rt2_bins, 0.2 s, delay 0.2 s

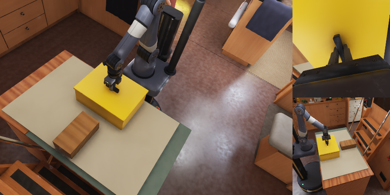R 345 -48 166, -1 0 -100, -100 0 1, 18. Base. Camera 985 354 1191, -56 -16 -81, -52 83 19

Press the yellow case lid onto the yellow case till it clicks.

0 127 128 125 128 128 128 236 128 128 128
